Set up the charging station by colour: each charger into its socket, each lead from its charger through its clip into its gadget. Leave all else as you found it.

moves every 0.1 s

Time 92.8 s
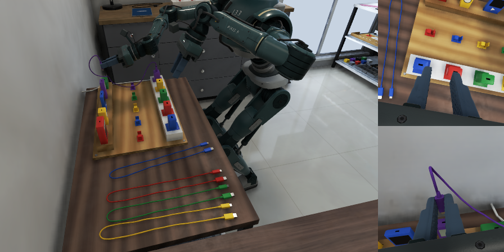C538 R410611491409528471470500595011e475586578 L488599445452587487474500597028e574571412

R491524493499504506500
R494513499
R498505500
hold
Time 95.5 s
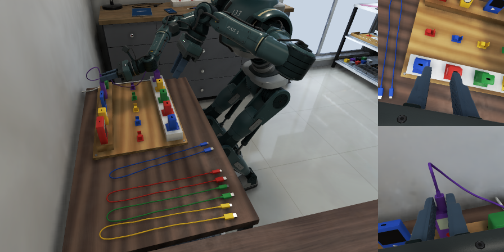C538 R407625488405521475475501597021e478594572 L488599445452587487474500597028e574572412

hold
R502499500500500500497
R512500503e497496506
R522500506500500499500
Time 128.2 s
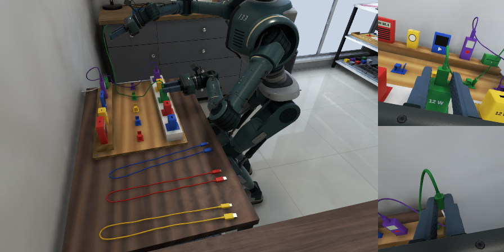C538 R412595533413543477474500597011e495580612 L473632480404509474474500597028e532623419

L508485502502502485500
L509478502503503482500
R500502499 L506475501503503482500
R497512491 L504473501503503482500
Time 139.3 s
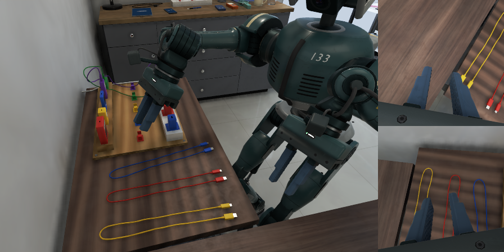C538 R473594367452582469444499583024e488572455 L547599326459586471443500582028e625585306

R526507523505506488500 L487524513505508489500e480501502
R535509530506507485500 L482533517506509486500e473502503
R539511534506507485500e497494513 L481536519506509486500e471505504
R542513536507508485500e497484520 L480539520506510486500
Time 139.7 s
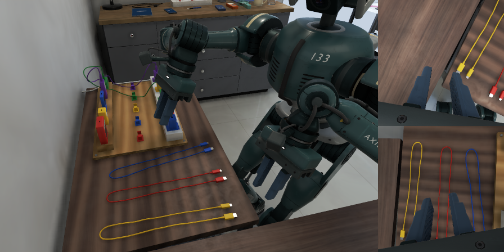C538 R486597378466592479452502587024e487572458 L540611332473595482453503588028e615586307

R542515536507508485500e498479522 L480538520506510486500
R540522534507508484500e497495520 L481538519506509486500
R537528532507508484500e496510517 L481539519506509486500
R533535529507508484500e496520514 L482540518506509487500
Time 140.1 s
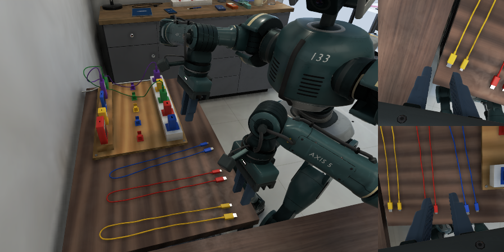C538 R502606392485598491462503593024e486569466 L532627340492599494467503594028e601592311

R530538526507507485500e497522512 L486540516506509487500
R524535520507507485500 L492535510505508488500
R517526514506507486500 L497528505504507490500
R509515508504505491500 L500516501502504495500
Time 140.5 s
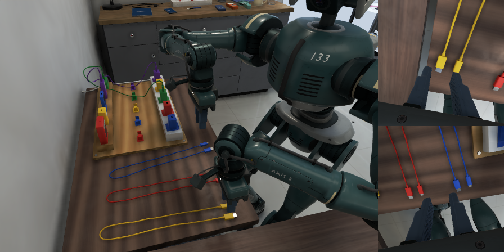C538 R512620401505600501473500596024e485578471 L528642345509600502478500598028e592597317

R503505503
R501500500500500499500
hold
hold
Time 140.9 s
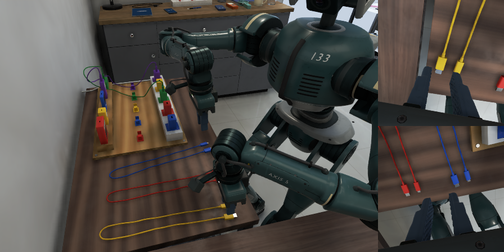C538 R513621402508600502474500597024e485579471 L528644345510599502480500598028e592598317

hold
hold
R499500501 L499499500
hold
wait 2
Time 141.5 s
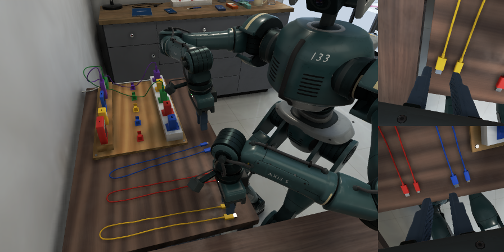C538 R512621402509600502474500597024e485579472 L528643345510599502479500598028e592598317

L503513501500501500500
L505525502500502499500
L505529502500502499500
L503524501
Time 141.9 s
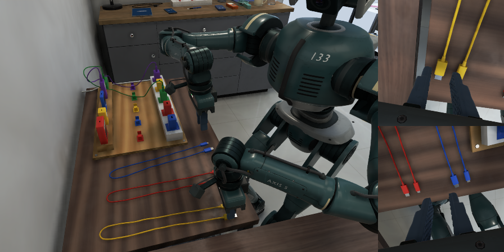C538 R513621402509600502474500597024e485579472 L529651346511599502481500598028e593601317

L502517500
L502513500
L501509500
L500506500
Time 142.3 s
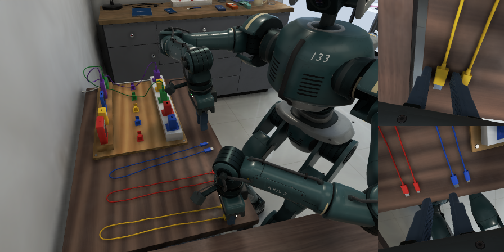C538 R513621402509600502474500597024e485579472 L530657346511599502482500598028e594604318

hold
L500503500500500500497
hold
L500503500500500500472
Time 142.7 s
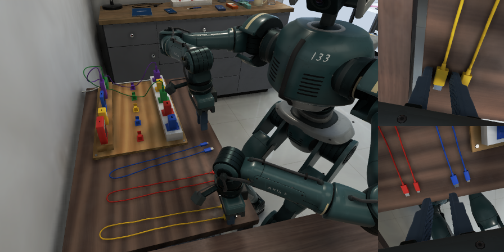C538 R513621402508600502474500597024e485579472 L530657346510599502482500598026e594604318

R500500500
L500503500
hold
hold
L500488498500499502500
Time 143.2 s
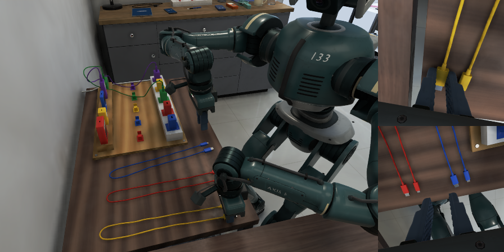C538 R513621402508600502474500597024e485579472 L530657346510599502482500598015e594604318

R500501497 L500472495500499503500
R503504485500501499500 L501460485499499504500
R507509471500501498500 L502460473499498504500
R509513459501501497500 L502465463499498504500
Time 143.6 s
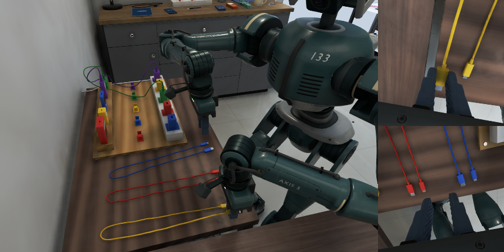C538 R514623396510599502475500597024e485580466 L530644340505600501480500598015e598598314

R510515454501501497500 L502471458499498504500
R510515452501501497500 L502473456499498504500
R510515452500502497500 L503474455499498504500
R510515451500502497500e519504456 L503475455499499504500
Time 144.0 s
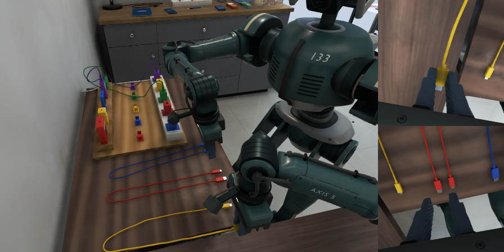C538 R518629377515599504477499597024e491584447 L532632322499600500477500597015e604592310

R510517452500501497500e522504457 L503476457499499504500
R511519454500501497500e525507459 L502479464499498505500
R511523458500501497500e527509462 L502484473499498504500
R510526472500501497500 L501492485499499503500
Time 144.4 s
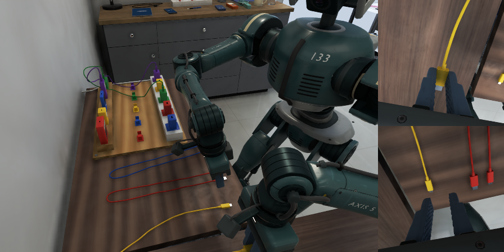C538 R523637358520598505478499598024e501586429 L533623306493600499475499597015e609588308

R507525486500501498500
R503515496 L499500500499500500500
R501505498
hold
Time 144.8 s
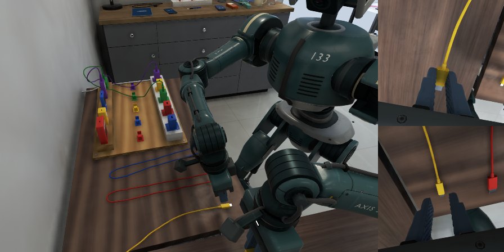C538 R525643354522597505479499598024e505590426 L533622305492600498474500597015e609587308

hold
hold
hold
R502512501500502499497
R505523501500504499500
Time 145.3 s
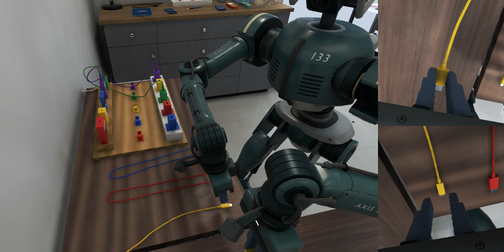C538 R526645354522597505480500598023e505591426 L533622305492600498474500597015e609587308

R506527501
R505523501
R504517500
R503512500
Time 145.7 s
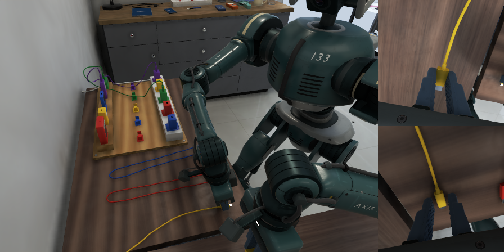C538 R528655354523597504483500599021e506596427 L533622305492600498474500597015e609587308

R502508500
R501506500
R500504500
R500502500
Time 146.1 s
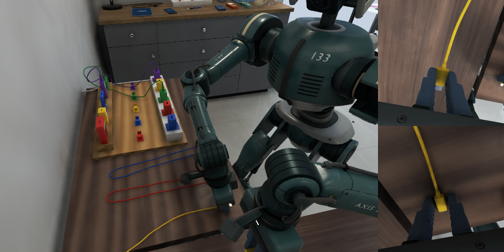C538 R529657354523597504483500599022e507597427 L533622305492600498474500597015e609587308

hold
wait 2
R500502500499500500479
L500500500
hold
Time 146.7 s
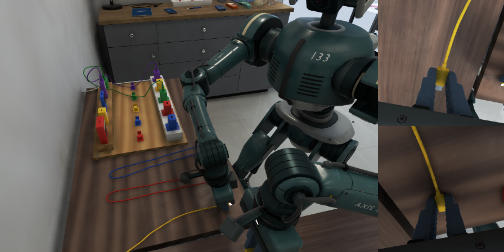C538 R528657355522597504483500599013e506597427 L533622305492600498474500597015e609587308

hold
hold
hold
R499485499499498502500 L499491503499496502500
R497468498497496505500e492478502 L499481506498492504500
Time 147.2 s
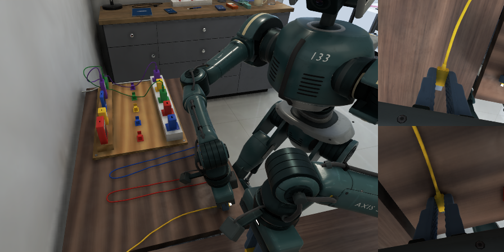C538 R528657355522597504483500598011e506596427 L533622305492600498474500597015e610587308

R494453500496493508500 L499472509498490505500
R491448503496492509500 L498470511498490504500
R486447506495491510500 L497469511498490504500e496484500
R482449511495491510500 L498469511498490504500e499478499
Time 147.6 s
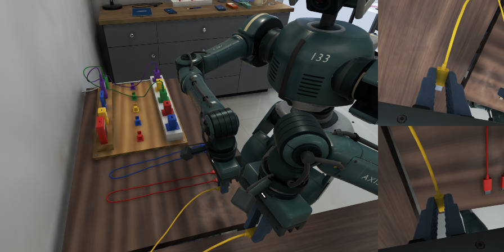C538 R524635355509600498471504596011e501583429 L532609310485599492459501591015e609583308

R478453516495491510500 L498469511498490505500
R475456519495491510500 L498470511498490505500e498478501
R472457521495491511500 L497469511497490504500e497474502
R471459522495491511500 L498468511497490504500e497472503
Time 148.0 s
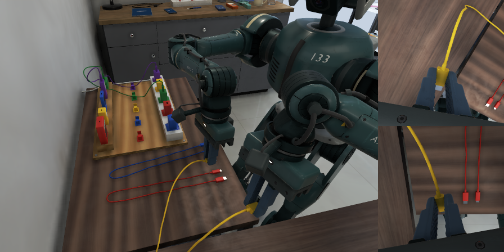C538 R516618362496600492459506591011e495573439 L531598313481597487447501585015e609573308

R471459522495491510500 L498469511498490505500e499475503
R471460522496491510500 L498470510498490505500e499475504
R471459522496491511500 L498475509498490504500e498476505
R472459522495491511500 L499481507498491504500
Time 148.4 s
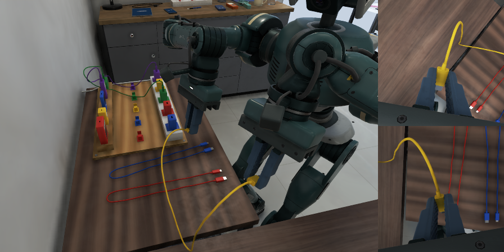C538 R502598372481597482445505583011e490564452 L530584318477595479434501575015e608562309

R472459522495491510500 L500490503498495503500
R472460521495491510500 L500496501499498501500
R476467518495491511500
R482476514495492510500
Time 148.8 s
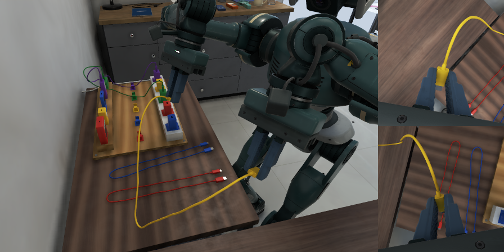C538 R490582380470591471434502575011e488558465 L530581319476594476430500571015e607560310

R490487507497495506500
R497495502
hold
hold
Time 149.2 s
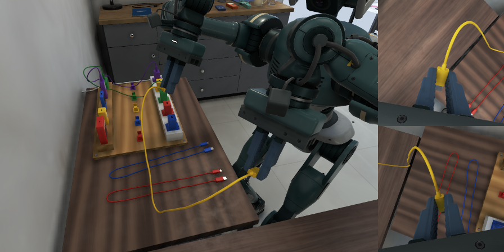C538 R488579382467588467430501572011e488558468 L530581319476594476430500572015e607560310

hold
hold
hold
B500498497
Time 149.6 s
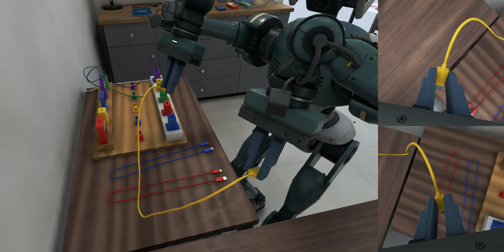C538 R488579382467588467431501572011e488558468 L530581319476594476430500572015e607560310

B499495491
B498489481
B498484471
B497479462
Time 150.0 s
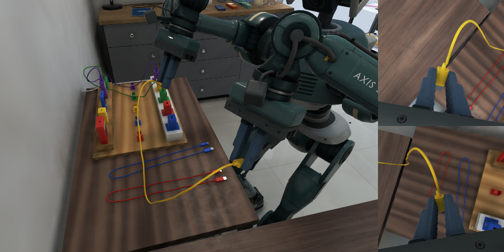C538 R484579392465588469434500575011e488558477 L523581327475594478434500575015e599560314

B496475455
B495471448
B494467442
B494465437
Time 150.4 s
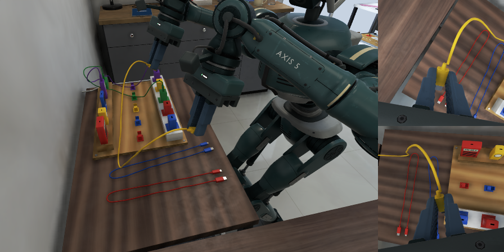C538 R473579421461589474446501584011e490558505 L502581351472594482446500584015e577560327

B493463434
B493463433
B493462432
B493463432
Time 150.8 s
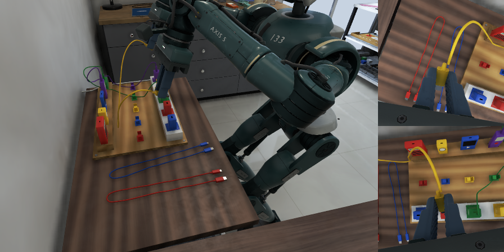C538 R467579462457588482463501593011e500558541 L481581387469594487463500593015e549560349

B493464435
B494467439
B495470445
B496473450
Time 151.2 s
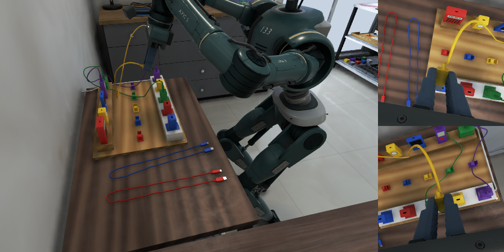C538 R467579496455588489479501598011e514558572 L470581420467594492478500598015e529560374

B496476458
B497481466
B498487476
R500500499501500500500 B499492485
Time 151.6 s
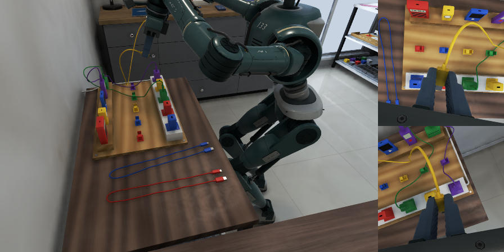C538 R471579520454588495490501600011e525558588 L465581445466594496490500599015e519560390

R499500499
hold
hold
hold
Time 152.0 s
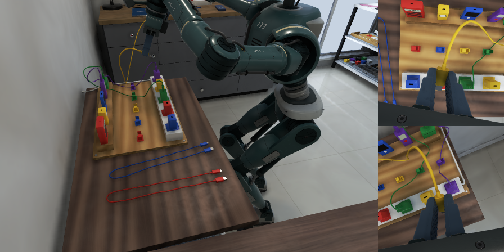C538 R472579523454589496492500600011e526558589 L464581448466594497492500600015e518560391

hold
hold
hold
hold
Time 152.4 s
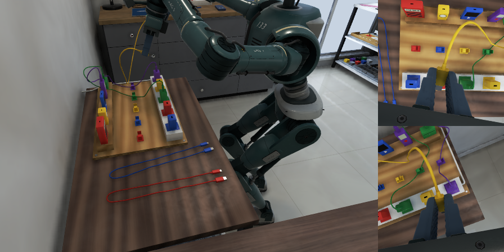C538 R472579523454588496492500600011e526558589 L464581448466594497492500600015e518560391

hold
hold
hold
R488500507499498504500 L496514509501498496500
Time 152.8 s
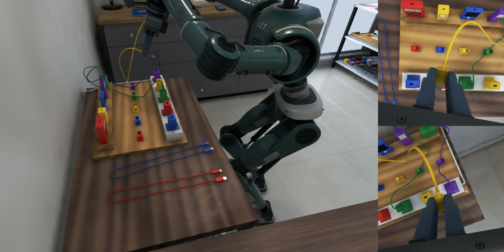C538 R472579523454589496492500600011e526558589 L464581448466594497492500600015e518560392

R474500514499496509500 L491529519501497492500
R464501520499495511500 L486540527501497489500
R460501521499495511500 L485543529502496489500
R459500521498495511500 L486545530502496490500
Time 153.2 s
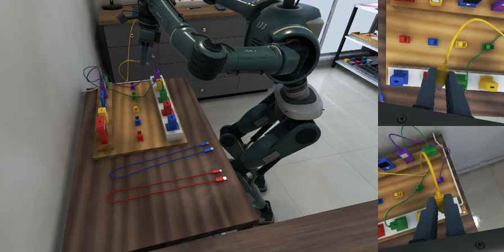C538 R459579530443581491486500599011e528562594 L459596458480598498487499599015e511566401

R459500522498495511500 L486546530502496491500
R459500523498495511500 L486546530502497490500
R460500522499496511500 L486547528502497490500e488518534
R467500518499496511500 L488549524502496490500e491518532
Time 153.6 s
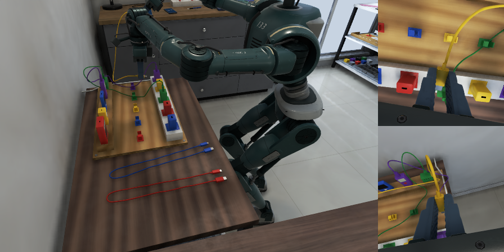C538 R443579538433573485479501598011e529568596 L454613469493600500482499598015e505574415

R476499513499496511500 L490551520502496491500
R487499507499497507500 L494553514502496490500
R495499503 L496553508501497491500
L498545503501497493500
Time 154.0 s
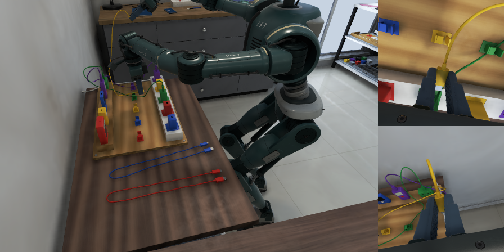C538 R434579543426564481474500597011e530570598 L450637476510599503476500597015e503584427

L499534500501498496500
L500518500
L500506500
hold
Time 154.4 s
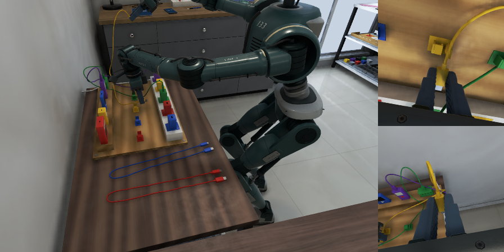C538 R434579543426564481475500597011e530570598 L450647476513599504474500597015e503589430

hold
hold
hold
R500500499
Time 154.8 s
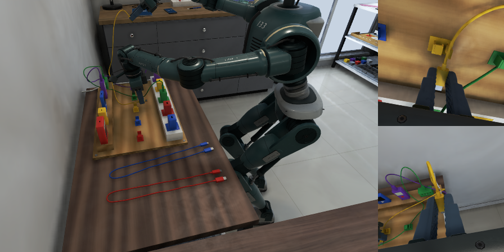C538 R434579543426564481475500597011e530570598 L450647476513599504474500597015e503589430

R500500498
hold
hold
hold
L501505500500500498500
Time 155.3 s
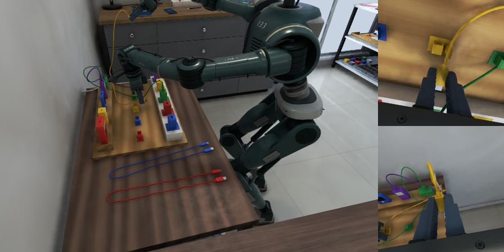C538 R434579542426564481475500597011e530570598 L450647476513599504474500597015e503589430

L502510500
L502513500499501498500
L501512499
L500511499500500500500
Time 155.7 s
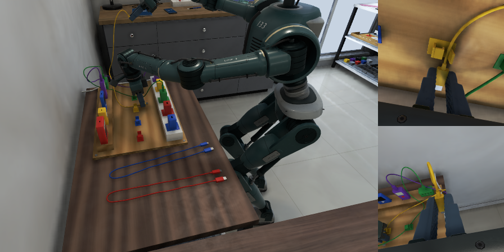C538 R434579542426564481475500597011e530570598 L451651476516599503475501597015e504591432

L500509499
L500506499
hold
L501501497
